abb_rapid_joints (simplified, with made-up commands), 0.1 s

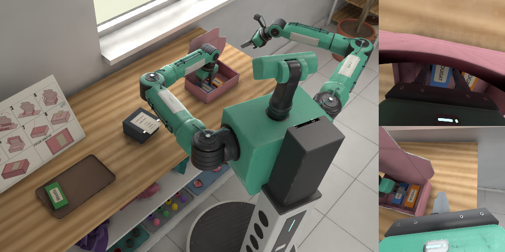R joints 101 62 -101 102 94 -44 0, 689 -294 157, 54 43 -72, 62 -79 0, 0. L joints 86 8 -92 78 86 -86 88, 620 -54 18, 1 0 -100, 31 -95 0, 59. Torso joints 546. Base. Camera -606 701 1293, 59 -33 -74, -43 -90 5
T_ROB_R: MoveAbsJ [101.2,62.5,-100.9,101.5,94.4,-44.1,0.4], v10, fine, tool0;
T_ROB_R: g_MoveTo 0.0;
T_ROB_L: MoveAbsJ [85.7,8.2,-92.4,77.7,85.8,-85.7,88.0], v10, fine, tool0;
T_ROB_L: g_MoveTo 59.3;
Set_torso [546.3];
Set_base [0.0,0.0,0.0];

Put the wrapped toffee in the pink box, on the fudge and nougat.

T_ROB_R: MoveAbsJ [101.2,62.5,-100.9,101.6,94.4,-44.2,0.4], v10, fine, tool0;
T_ROB_R: g_MoveTo 0.4;
T_ROB_L: MoveAbsJ [88.0,8.3,-92.2,78.3,87.9,-86.8,88.4], v100, fine, tool0;
